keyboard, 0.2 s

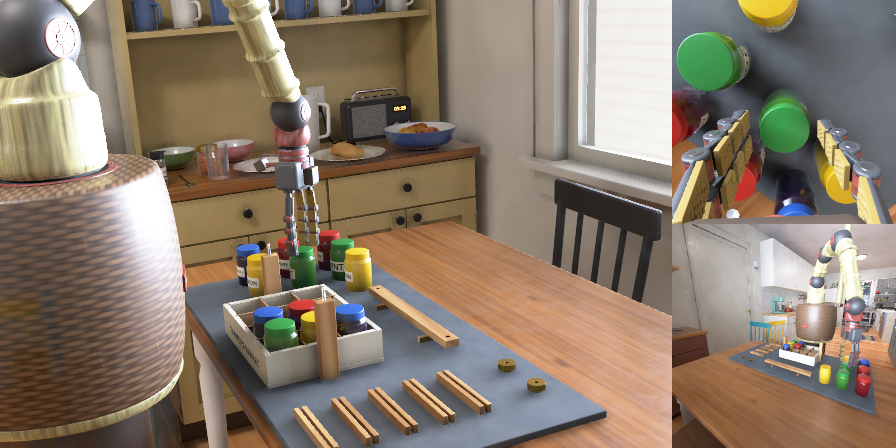R -109 497 1690, 0 100 0, -39 0 -92, 66. Camera 608, -2 26 96, 100 7 0

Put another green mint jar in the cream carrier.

> f5
